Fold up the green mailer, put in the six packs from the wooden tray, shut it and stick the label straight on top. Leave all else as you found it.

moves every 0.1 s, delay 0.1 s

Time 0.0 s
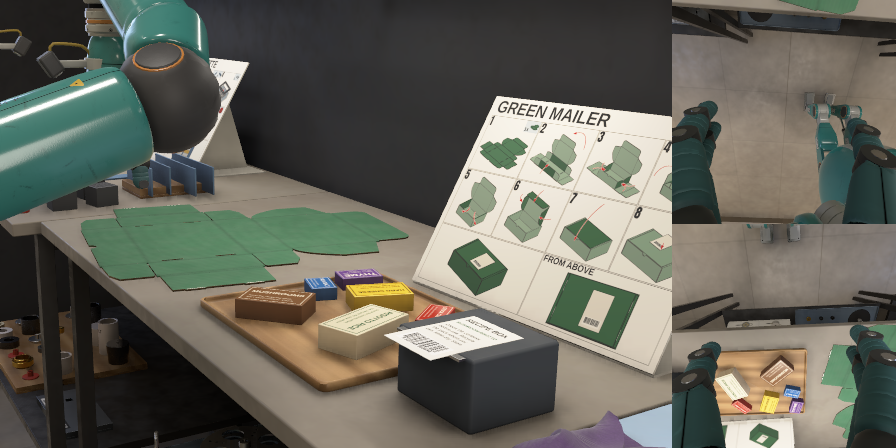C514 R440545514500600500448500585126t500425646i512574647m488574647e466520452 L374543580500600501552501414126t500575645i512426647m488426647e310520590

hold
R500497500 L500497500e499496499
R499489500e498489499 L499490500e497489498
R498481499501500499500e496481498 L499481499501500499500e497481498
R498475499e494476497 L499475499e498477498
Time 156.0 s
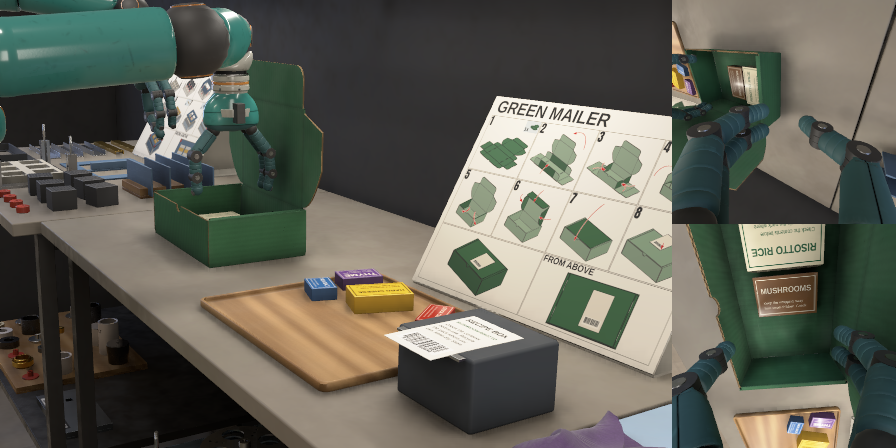C514 R463568614501600500589499545100t500441645i512558647m488558647e460510539 L424553675531586460461550577030t500524646i512477647m488477647e333491686

R527497439500506501500e512494441
R527498439499506500500
R528498439499506500500t500501500m500499500
R531499442499506501500t500501500
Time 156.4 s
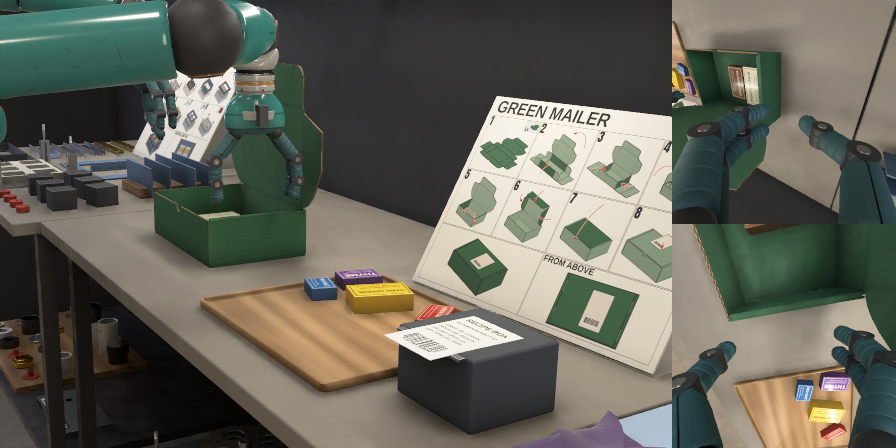C514 R475566587501600501593499537099t500441645i512558647m488558647e465508512 L424553675532586460461550577030t500524646i512477647m488477647e333491686

R534499446499506501500t500500501
R538499452500505500500t500499500e495496466
R542498458500504500500e495496476
R545498462499504500500e497500486
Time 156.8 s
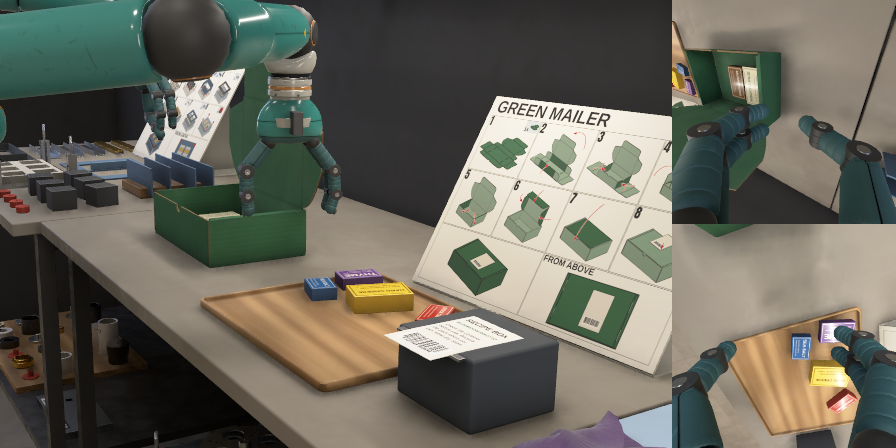C514 R487566565500600500596500530099t500442646i512558647m488557647e463507492 L424553675531586460461550577030t500524646i512477647m488477647e333491686

R547499464499504500500t500501500m500499500e498501492
R547500464500504500500i500499500e500502497
R544498467500504499500e500502501
R527499480
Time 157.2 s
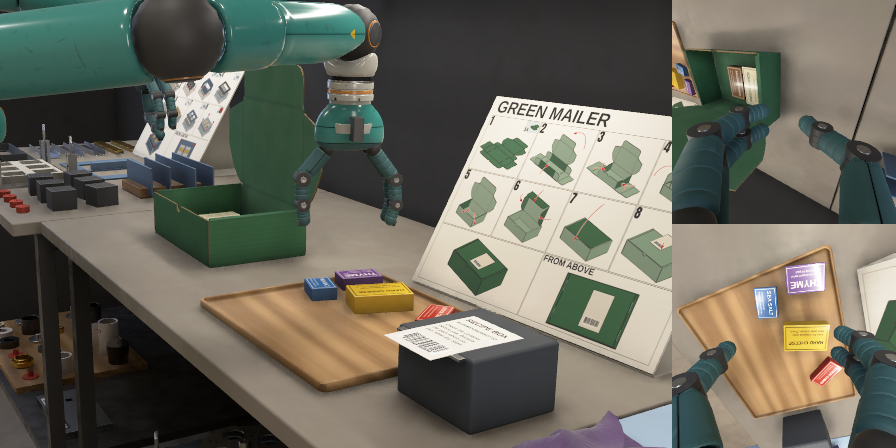C514 R510565546499600500597501523098t500442645i512558647m488557646e463508488 L424553675531586460461550577030t500524646i512477647m488477647e333492686

R509501494
hold
R499500501
R500502500
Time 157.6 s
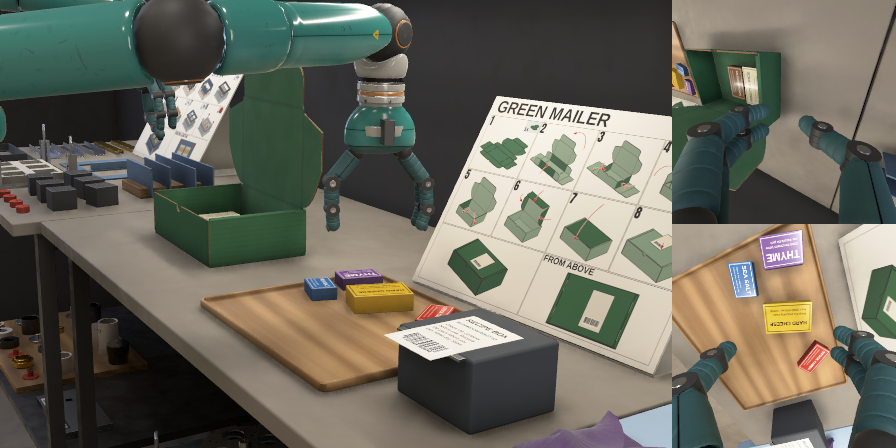C514 R517565541500600500598500521098t500442646i512557647m488557646e463508489 L424553675531586460461550577030t500524646i512477647m488477647e334491686

R501514501
R502527502m500499500
R503532502m500500501
R503532502m500500501
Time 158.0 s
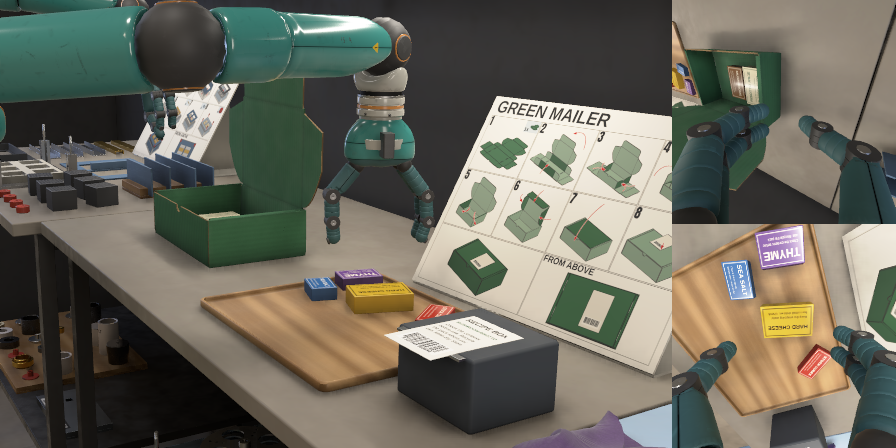C514 R517571541500600500598500521098t500442646i512557647m488556646e463511490 L424553675531586460461550577030t500524646i512477647m488477647e333491686

R501533501m500501500
R500532500t500504500i500496500m500497500
R500525500t500505500
R500516500i500496500m500496500
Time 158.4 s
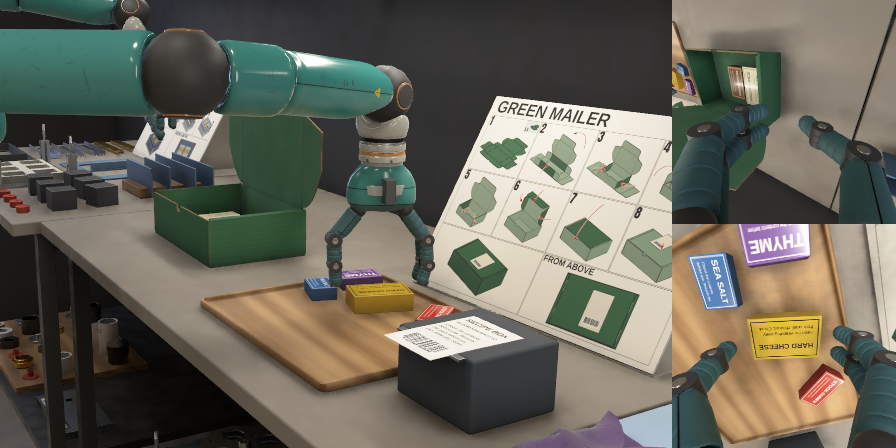C514 R518584542500600500598500521097t500442646i512557647m488557647e464518491 L424553675531586460461550577030t500524646i512477647m488477647e333491686

R500508500t500501500i500499500m500499500
Rt500504500i500496500m500497500
Rt500498500i500499500m500500499
Rt500503500i500496500m500496500
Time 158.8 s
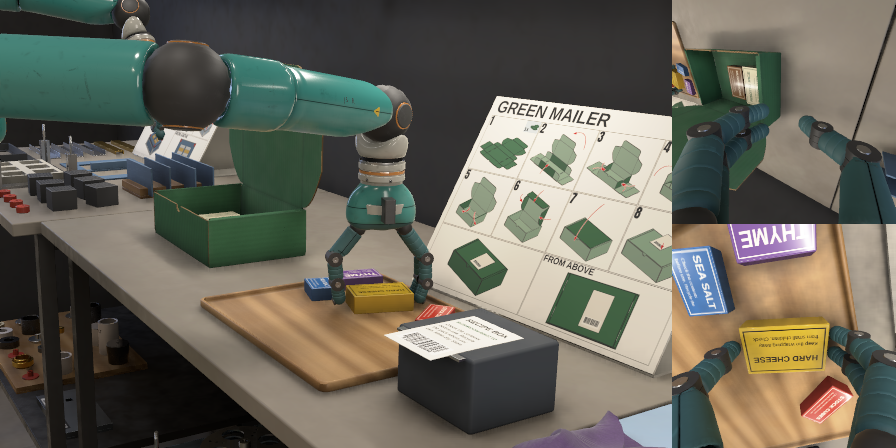C514 R518590542500600500598500521087t500448645i512552647m488553647e464520491 L424553675531586460461550577030t500524646i512477647m488477647e333491686

Rt500501500m500498500
Rt500510500i500490500m500490500
Rt500502500i500498500m500497500
Rt500506500i500495500m500495500
Rt500510500i500493500m500493500
R500498500e500495500
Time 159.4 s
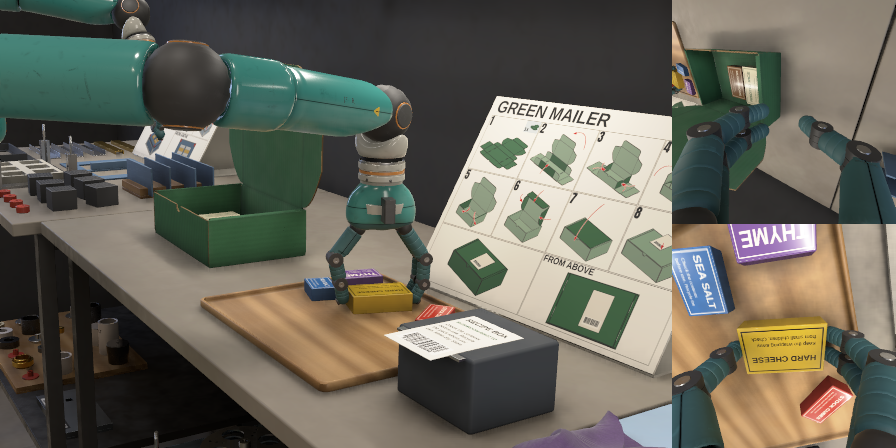C514 R518590542500600500598500521078t500451646i512547647m488547647e464520491 L424553675531586460461550577030t500524646i512477647m488477647e333491686

R500489500t500511500i500490500m500491500
R500477500t500511499
R500462501i500490499m500490499
R500455501t500512499m500491499
